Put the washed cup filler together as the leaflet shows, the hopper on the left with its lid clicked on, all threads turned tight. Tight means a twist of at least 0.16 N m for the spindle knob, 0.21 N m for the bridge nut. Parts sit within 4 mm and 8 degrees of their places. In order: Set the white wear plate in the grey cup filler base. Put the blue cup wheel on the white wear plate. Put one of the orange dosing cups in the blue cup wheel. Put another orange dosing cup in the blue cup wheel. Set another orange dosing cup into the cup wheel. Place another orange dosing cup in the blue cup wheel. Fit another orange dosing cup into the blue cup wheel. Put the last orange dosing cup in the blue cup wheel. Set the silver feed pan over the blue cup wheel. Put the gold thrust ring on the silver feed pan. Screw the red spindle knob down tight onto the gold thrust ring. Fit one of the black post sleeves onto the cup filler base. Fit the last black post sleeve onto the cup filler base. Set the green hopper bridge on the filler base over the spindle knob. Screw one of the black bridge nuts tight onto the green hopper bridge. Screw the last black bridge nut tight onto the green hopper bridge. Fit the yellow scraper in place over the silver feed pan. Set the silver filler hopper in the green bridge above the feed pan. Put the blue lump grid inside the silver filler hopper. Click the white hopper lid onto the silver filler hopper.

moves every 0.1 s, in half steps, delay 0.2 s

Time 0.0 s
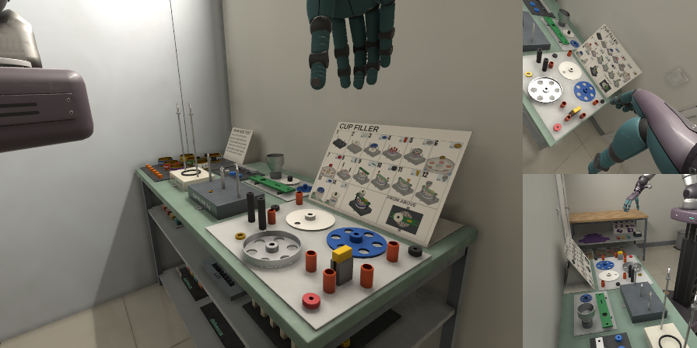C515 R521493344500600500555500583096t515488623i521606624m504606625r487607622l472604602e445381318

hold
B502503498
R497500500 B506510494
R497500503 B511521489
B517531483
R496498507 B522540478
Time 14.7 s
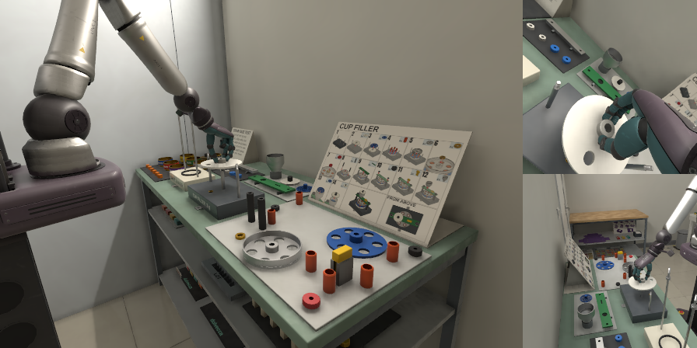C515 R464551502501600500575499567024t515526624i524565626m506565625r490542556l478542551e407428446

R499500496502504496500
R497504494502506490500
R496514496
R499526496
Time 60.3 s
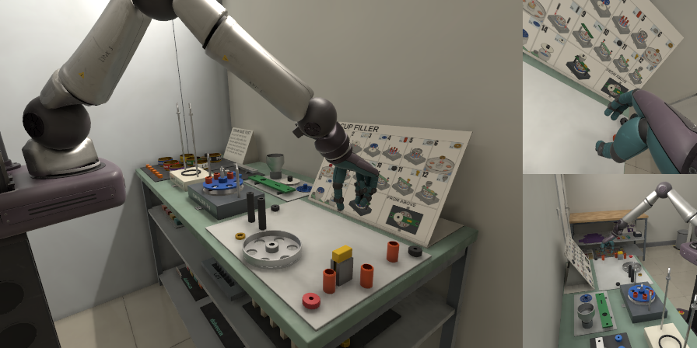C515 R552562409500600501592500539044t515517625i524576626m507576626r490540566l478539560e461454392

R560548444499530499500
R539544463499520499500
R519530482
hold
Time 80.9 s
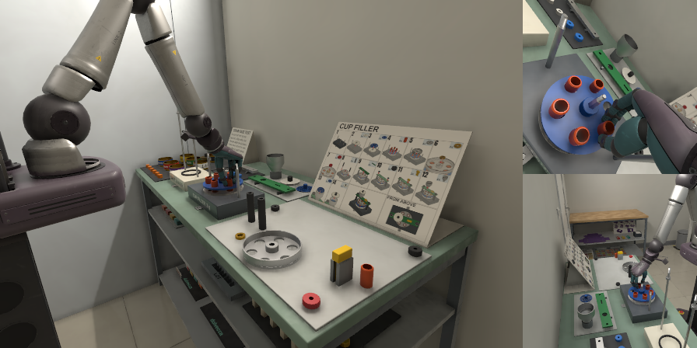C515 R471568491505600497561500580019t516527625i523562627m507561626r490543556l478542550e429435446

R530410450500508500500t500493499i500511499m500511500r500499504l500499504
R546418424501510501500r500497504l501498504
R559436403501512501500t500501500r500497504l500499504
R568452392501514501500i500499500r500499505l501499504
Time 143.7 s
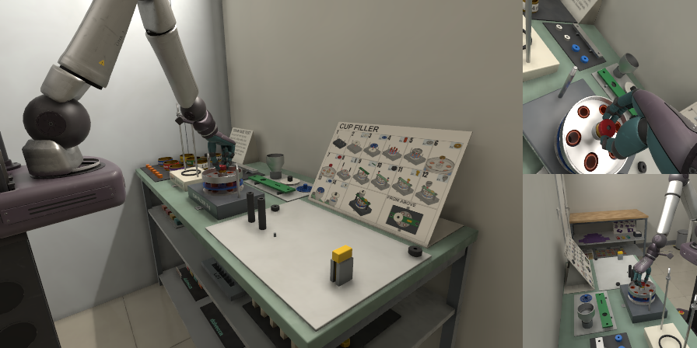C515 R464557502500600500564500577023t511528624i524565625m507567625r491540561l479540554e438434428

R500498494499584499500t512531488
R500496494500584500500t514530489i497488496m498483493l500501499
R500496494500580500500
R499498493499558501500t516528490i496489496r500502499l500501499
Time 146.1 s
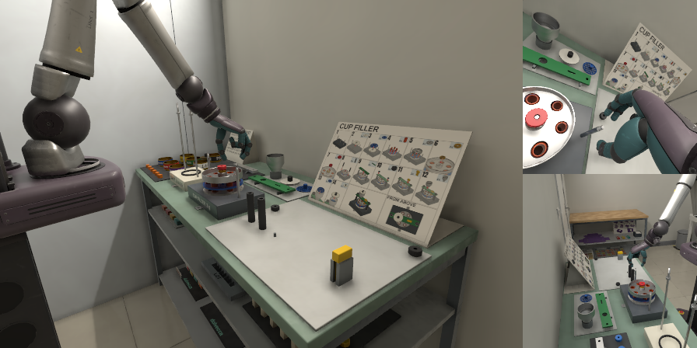C515 R477544477500600500597500526042t514518624i524575626m506575625r490541565l479539559e422424417

R536576416499480501500
R527580441500486500500
R517570465
R509552486
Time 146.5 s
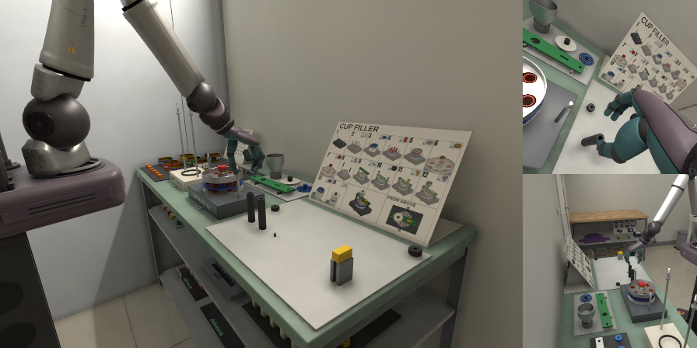C515 R487550459500600499592500540042t514518624i524575626m506575625r490541566l478539560e429427409

R502530496501498499500
hold
hold
R499500499
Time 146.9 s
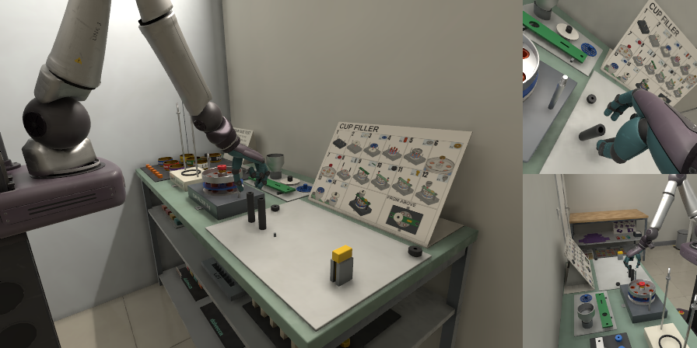C515 R490562454500600499590500544042t514518624i524575626m506575625r490541566l478539560e442435400

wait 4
R500500497
hold
hold
hold
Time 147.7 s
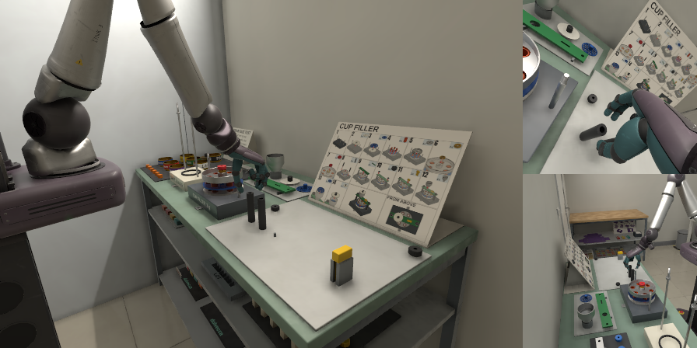C515 R490562454500600500590500545042t514518624i524575626m506575625r490541566l478539560e443435399

hold
R496518501t501504500i500494500m500495500
R494536503
R494542503t500504500i500494500m500495500
R496534501t500503500i500494500m500495500
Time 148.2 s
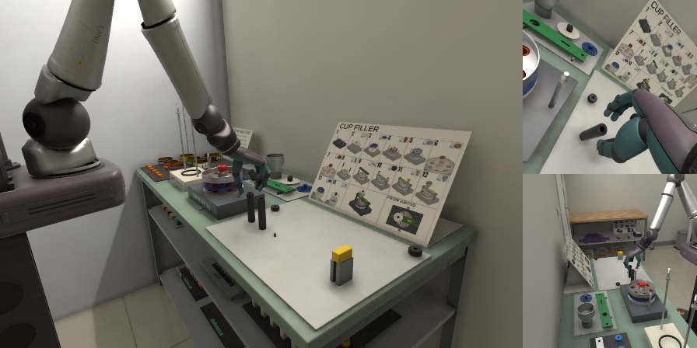C515 R490564454500600499590500545038t515520624i524572626m506572625r490541566l478539560e444436398

R497520500t500503500i500494500m500495500
Rt500503500i500494500m500495500
Rt500504500i500494500m500495500
Rt500504500i500494500m500495500
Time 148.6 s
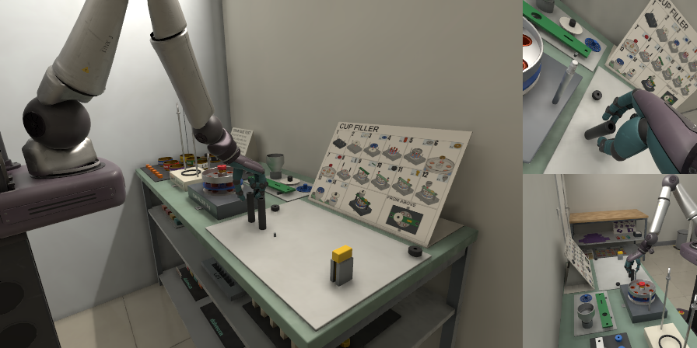C515 R489569454500600500589500545028t515523624i524566626m506567625r490541566l478539560e451442396

Rt500504500i500494500m500495500
Rt500504501i500493500m500495500
Rt500501500i500493499m500495500
Rt500503499i499497499m500499499
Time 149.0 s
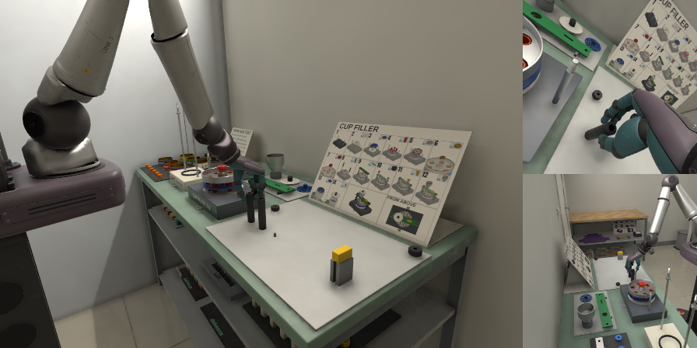C515 R489569454500600500590500545017t515528624i524558626m506560626r490541566l478539560e451442396

Rt501510497i498497498m500497498r500500498l501501499
Rt502516496i498496498m500496498r500500497l501500497
R499490499t502516495i498493497m500494497l501500497
R499474499t501515496i499491497m499493497r500500497l501500497
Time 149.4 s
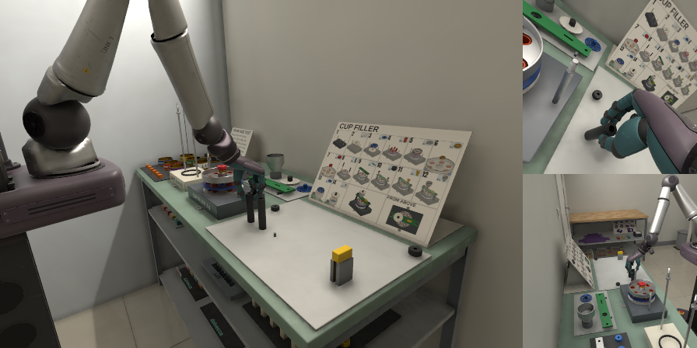C515 R489570454500600500590500545014t515528624i524556626m506559625r490541565l479539559e451442396

R497450500m499492497r500500497l501500497
R496426501
R494410505i498493497r500500497l500500498
R494408511
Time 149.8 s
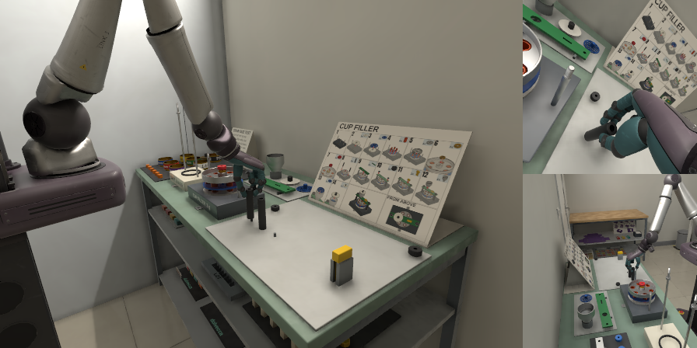C515 R489565454500600500590500544013t515529624i525555626m506559625r490540561l480539555e448439397

R492412515499498501500t502515496r500501497l500501498
R491424517
R491444517e405464592
R494460514r499501498l500501499e424480585
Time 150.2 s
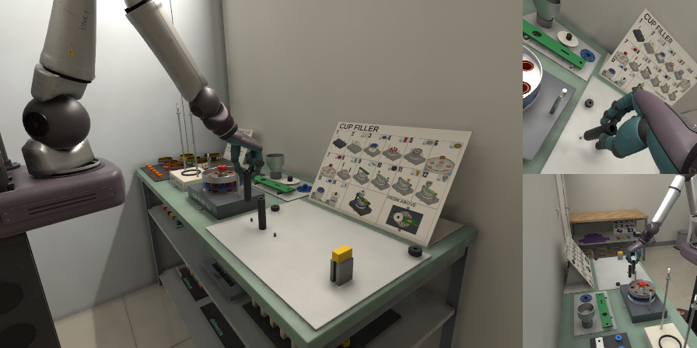C515 R489553455499600499590501545013t515529624i524555625m506559626r490541559l479539553e431428405

R497468511e437488576
R498472510501500499500e447494561
R498474510i498493498r500502499l500501499e456496547
R497478508e464498534
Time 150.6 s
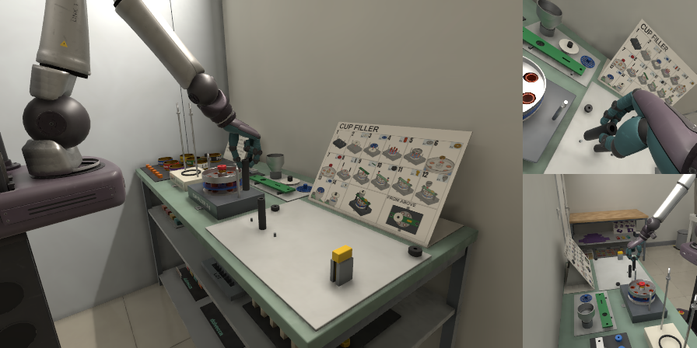C515 R488545458499600499589501545013t515529624i524555625m506559626r490542556l479541552e417423419

R496478507e470498526
R496480507500498500500e473498520
R496480507
R496480507
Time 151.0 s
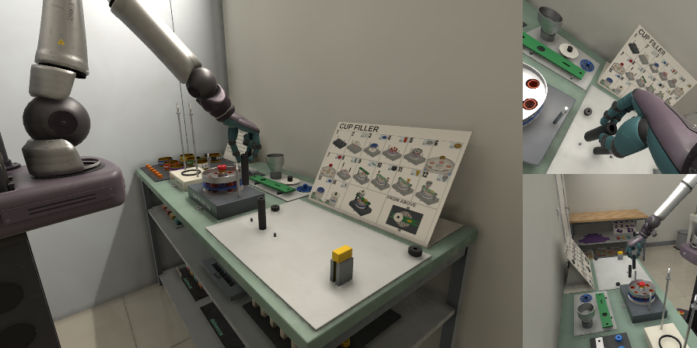C515 R487541459500600499589501545013t515530624i524555626m506559626r490543556l478542551e411422426

R496480507
R494478508
R489468521499498501500
R485456536
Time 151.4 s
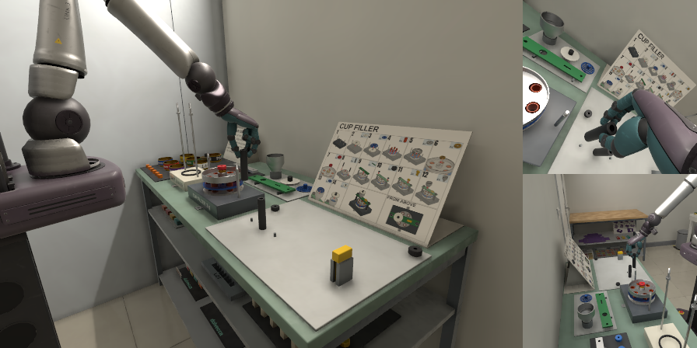C515 R487538461500600499589501546013t515530624i524555626m506559626r490543556l478542551e406422428

R479446550499496501500
R475444564499496501500
R471452571497494503500e438510542
R474472566
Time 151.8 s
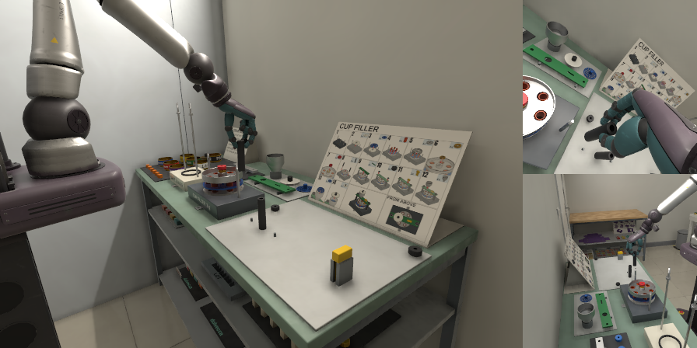C515 R484531467499600499588502547013t515530624i524555626m506559626r490543556l478542551e399422431

R480494549
R488504528
hold
hold
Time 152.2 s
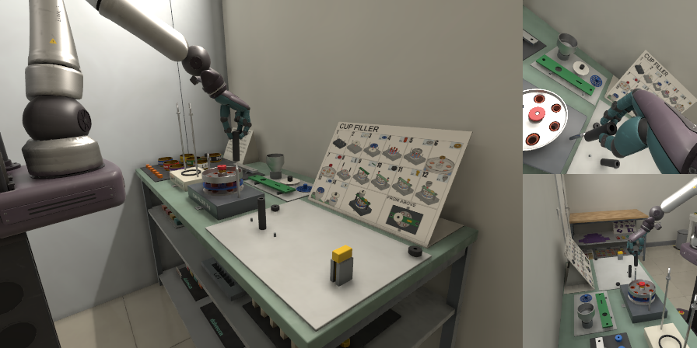C515 R480527477498600497587503549013t515530624i524555626m506559626r490543556l478542551e392423437

hold
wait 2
R497500497503498494500e496498496
R496504496505498490500
R495516494505500490500
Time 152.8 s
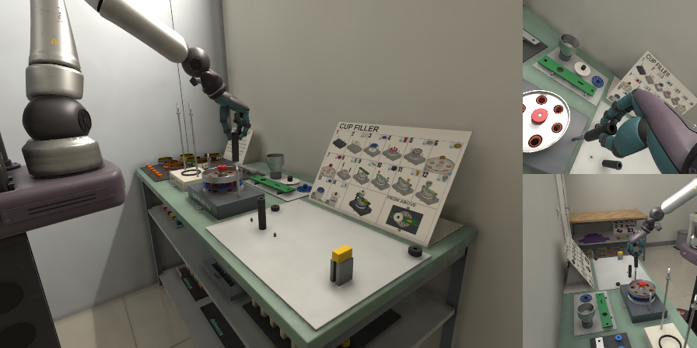C515 R480528478498600497587503549013t515530624i524555626m506559626r490543556l478542551e391424439

R496530496
R499538496
R500540497
R500550497
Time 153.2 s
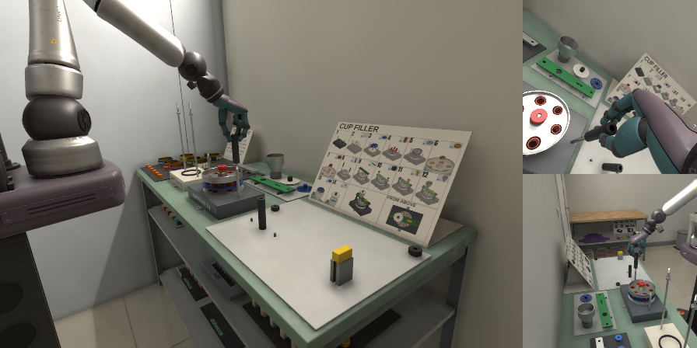C515 R479530478502600499587498550013t515530624i524555626m506559626r490543556l478542551e392423437

R500560497
R499560496
R499552496
R499542496e585502453
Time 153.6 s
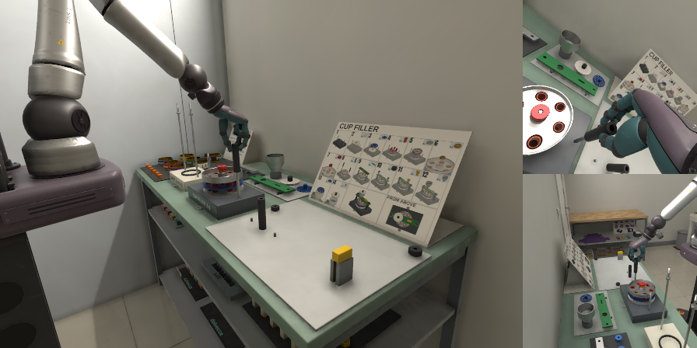C515 R479538478503600499587498550013t515530624i524555626m506559626r490543556l478542551e399424438

R497538497e582506456
R499544499e585512461
R499556499
R499562499
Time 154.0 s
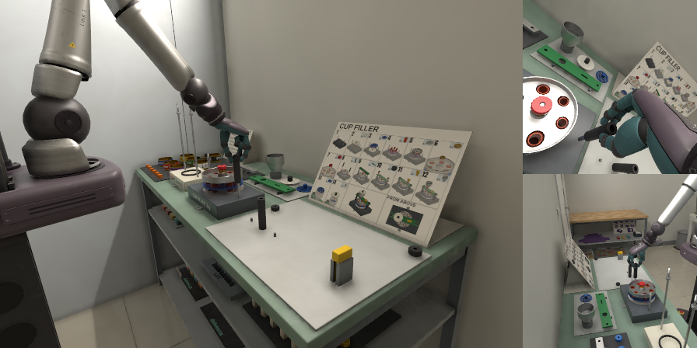C515 R480546477503600499587498549013t515530624i524555626m506559626r490543556l478542551e413424432

R500556500
R499540499
R497522500
hold
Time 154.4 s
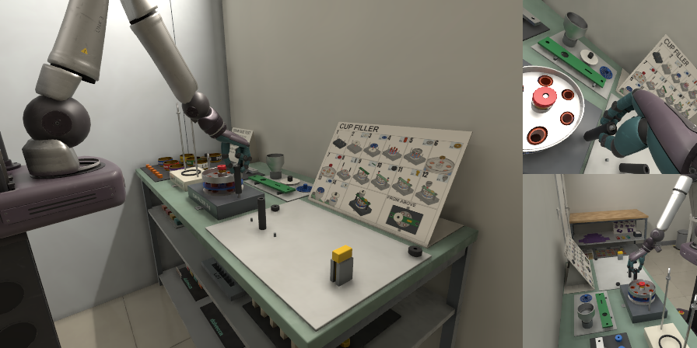C515 R480554478503600499587498550013t515530624i524556626m506559626r490543556l478542551e426428429

hold
hold
hold
Rt501508498i499495498m500495498
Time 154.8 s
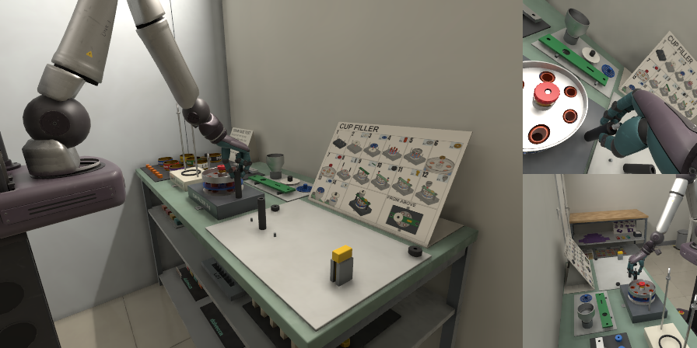C515 R479558478503600499587498550013t515530624i524556626m506559626r490543556l478542551e430429429

R500494497t500501500i500499500m500499500
R500478497t500498500i500502500m500502500
R500462494t500496500i500504500m500504500
R509452478t500492500i500514500m500511499r500499502l500499501
R521454453t500487500i500520499m500515499r500498503l500498504
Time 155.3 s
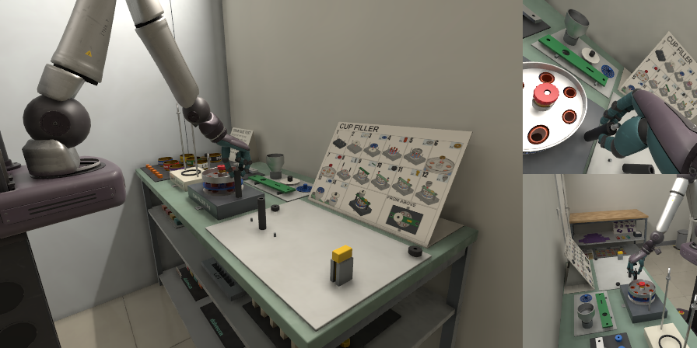C515 R480558478503600499587498550015t515528624i525557626m506560626r490543556l478542551e429429429

R536472425t500493500i499515500r500498506l500499503
R547494401500500503500i499507499m500506500r500499504l501499505
R553514387500502503500t500501500e547510409
R557526380r500500502l500500503e558520396
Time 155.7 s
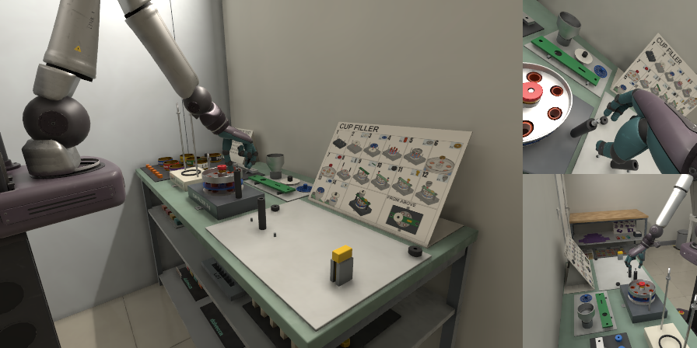C515 R483551470503600499587498550043t515517624i524575626m506575625r490541560l478540554e423425424

R556532381501502501500r500500502l500500502e563530383
R554538386501502501500r500500502e562540373
R544540406501502501500r500500502l500500501e556546384
R530542433r500500502l500500501e549546407
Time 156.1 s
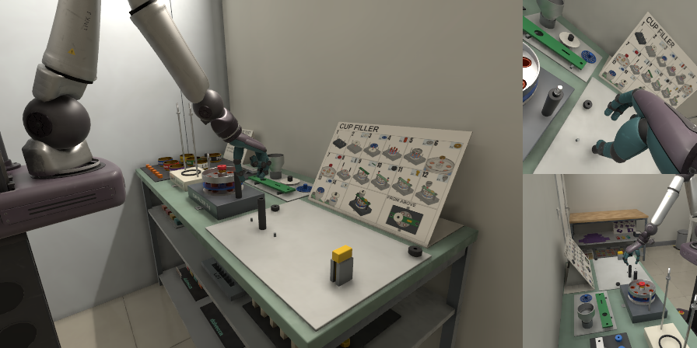C515 R492555452501600499587500549043t515518624i524576625m506576625r490541563l478540558e432428408

R517534462e536536439
Rr500499501e524522467
Rr500499501l501499501
hold
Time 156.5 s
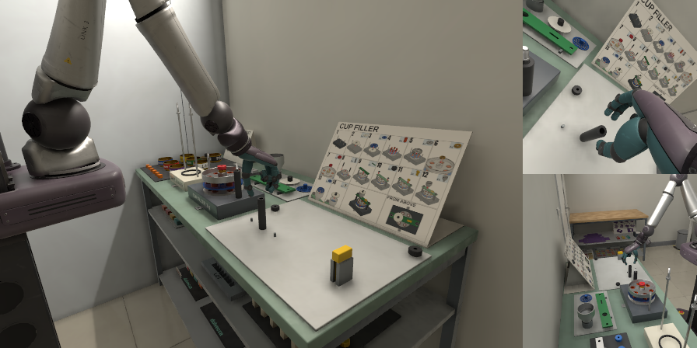C515 R497561441500600500587500548043t515518624i524576625m506576625r490541565l478540559e440435393

hold
R499502499t500501500m500499500
R496522498501502501500t500505500i500496500m500495500
R494540500e538540470
R494544500t500505500i500496500m500495500e542546463
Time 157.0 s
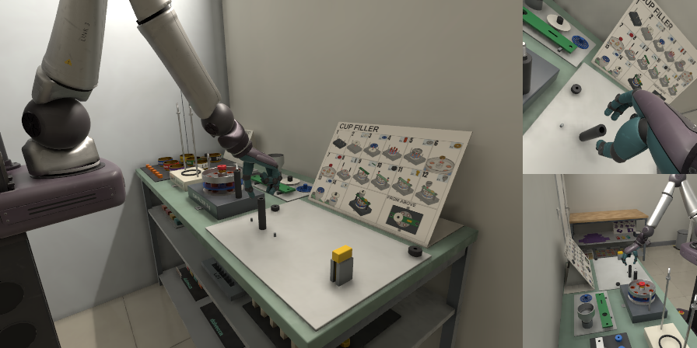C515 R498562441501600500588500548042t515518624i524576625m506575625r490540566l479539560e442436391

R497536500t500504500i500496500m500495500e535540467
R499520499t500504500i500496500m500495500e520526478
Rt500504500i500496500m500495500
Rt500504500i500496500m500495500
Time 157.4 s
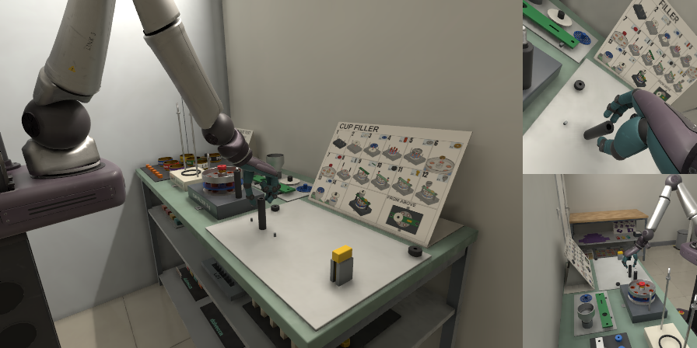C515 R497568441500600500588500548031t515524624i524571625m506569625r490540566l479539560e448442386

Rt500505500i500496500m500495500
R499500499t500505500i500496500m500495500
Rt500505500i500496500m500495500
Rt500499500i500496501m501500500
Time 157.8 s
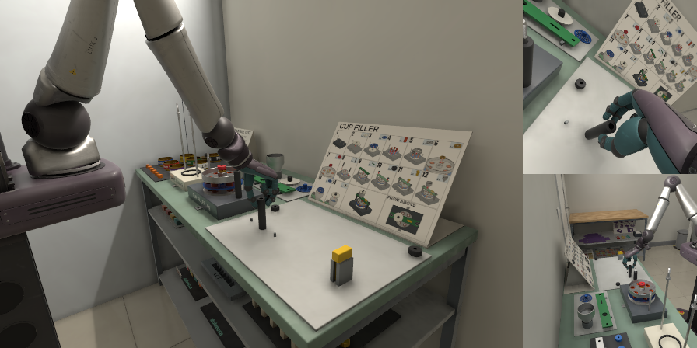C515 R497569441500600500588500548021t515529625i524566625m506563625r490540566l479539560e449444385

Ri500496500m500501499
Ri500495500
Rt500502500i500497500m500499500
R497488500t500508498i499498499m500497499r500500499l500500499
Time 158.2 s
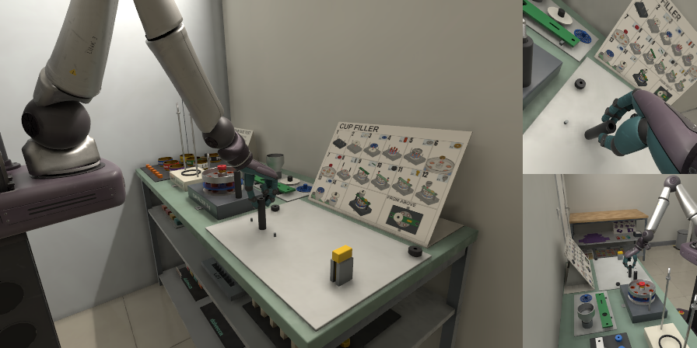C515 R497569441500600500588500548017t515529625i524562626m507562626r490540566l479539560e449444385

R497470500t500509498i499498499m500496499r500500497l500500497e476476506
R497440503i499497499l501500497e448450524
R497410503t500508498i499496499m500496499r500500497e416422551
R491388511500498500500t501509497i499495498m500495498r500500497l501501497
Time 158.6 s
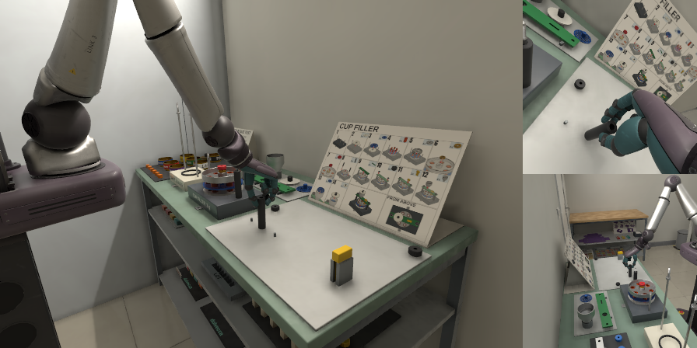C515 R497569441500600500588500548015t515530625i524559626m506561625r490540566l479539559e448443385

R482380525500496500500t501510497
R476380542500494500500m499494498r500500497l500500498
R467386558500490500500r500500497l500500498
R460392574501488499500t501511498l500500498
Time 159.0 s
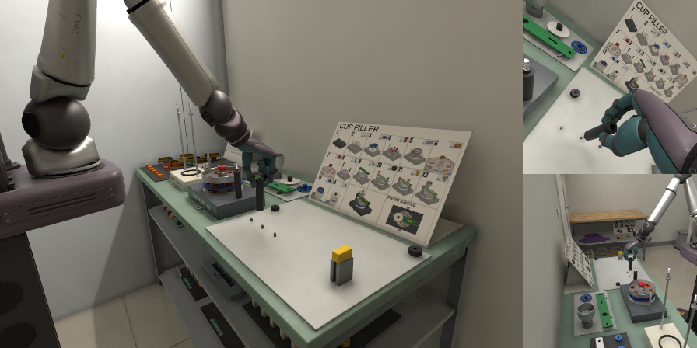C515 R497555442500600500588500548014t515531624i523559625m507561625r490540562l479539555e433429396

R449404586503486500500t501511497i499495498r500501498l500501498
R442414599501484501500r500501498
R436430610501482501500l500501499
R432442617500480500500
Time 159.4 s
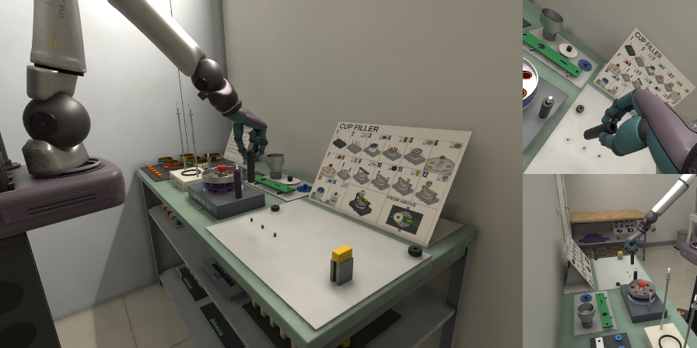C515 R492538451500600500585500553014t515531624i523559625m506561625r490540558l479540553e412421413

R436456607500482500500t500511497m500494497r499501499l500501499
R443468595500484500500t500512497
R451476582500488500500r499502499
R451482582500486500500
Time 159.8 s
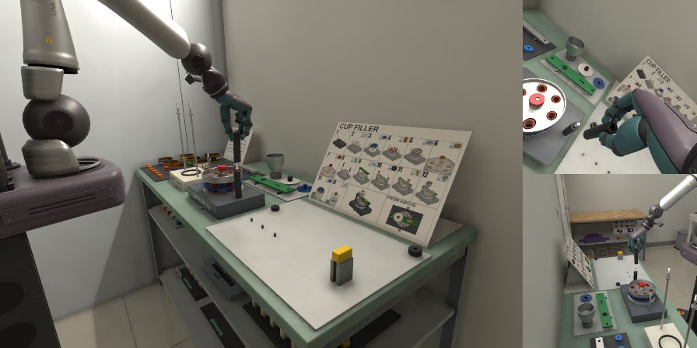C515 R482526469500600500579500561014t515531624i523559625m506561625r490541557l478541552e401419416

R445484593500484500500
R437486606501482501500
R432490617501482501500e473508556
R427494624501480499500e467512570
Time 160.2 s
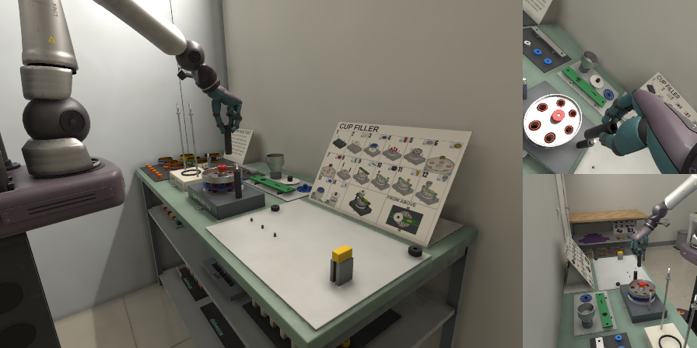C515 R473522485500600500574500568014t515531624i523559625m506561625r490543556l478541551e398419420

R426500628501478499500e461518581
R423506628501478499500e458524586
R427514621500480500500e455530589
R435522608500482500500e456534588
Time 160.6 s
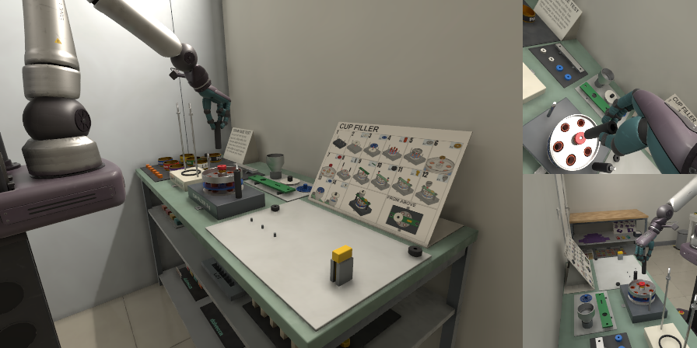C515 R462522504500600500566500575014t515531624i523559625m506561625r490543556l478541551e393421430

R451530579501486501500e465532574
R469532551503490500500e477526555
R484522524e489516532
Re495508515
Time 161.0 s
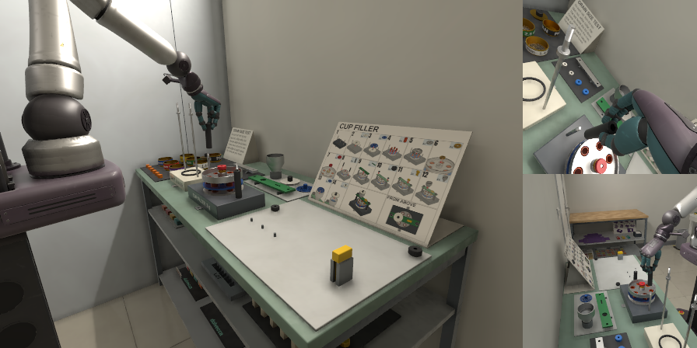C515 R451525522500600499558501582014t515531624i523559625m506561625r490543556l478541551e386426444

hold
hold
hold
hold
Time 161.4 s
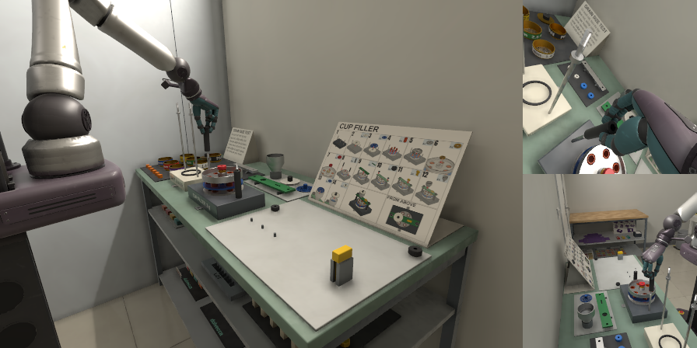C515 R449528526500600500556500583014t515531624i523559625m506561625r490543556l478541551e385428448

Rt500513496i500495499m500493497
hold
hold
hold
R497500497499500496500
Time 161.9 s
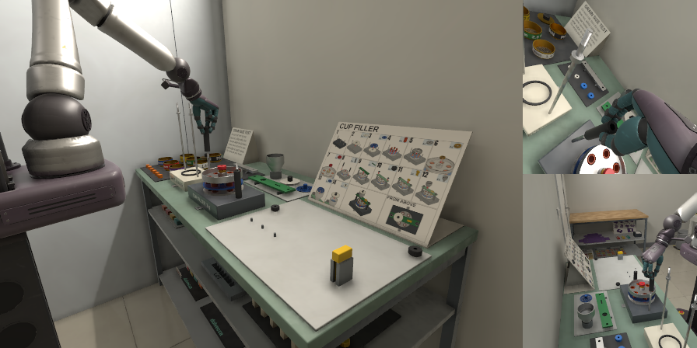C515 R449528526500600500556500583013t515531624i524559625m506561625r490543556l478541551e385428448

R496502498499500493500
R496516498499500493500e483510516
R497528497e489514524
R500538497e496514525
